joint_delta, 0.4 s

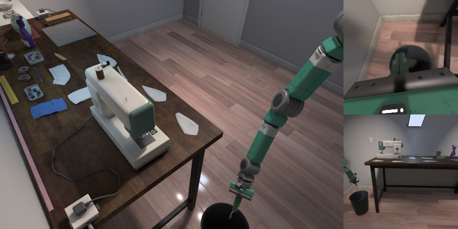R joints 51 19 -94 33 -7 11 -144, 419 36 569, 64 31 -70, 39 -92 -6, 0. Torso joints 287. Base. Camera 932 187 1686, -43 -55 -72, -79 62 0

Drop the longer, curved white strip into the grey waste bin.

R532502469522492488510500 T457 B500500500
